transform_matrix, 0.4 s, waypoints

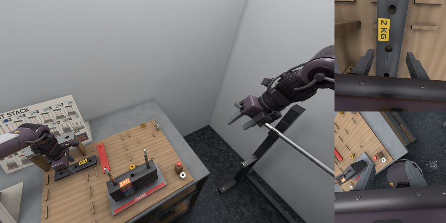R 468 -294 355, 21 32 -92, -15 -92 -36, 58. L 500 448 56, 3 -5 -100, -93 -36 -1, 62. Base. Camera 137 -6 761, 71 -5 -70, -7 -100 0
right matrix: 0.966 -0.152 0.207 0.468 -0.214 -0.922 0.323 -0.294 0.142 -0.356 -0.924 0.355; gripper: 0.058
left matrix: 0.362 -0.932 0.027 0.500 -0.930 -0.363 -0.051 0.448 0.057 -0.007 -0.998 0.056; gripper: 0.062
base: 0.000 0.000 0.000

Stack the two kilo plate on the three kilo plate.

right matrix: 0.966 -0.152 0.207 0.468 -0.214 -0.922 0.323 -0.293 0.142 -0.356 -0.924 0.355
left matrix: 0.362 -0.932 0.028 0.500 -0.930 -0.363 -0.055 0.447 0.062 -0.006 -0.998 0.032; gripper: 0.022
base: 0.000 0.000 -0.001
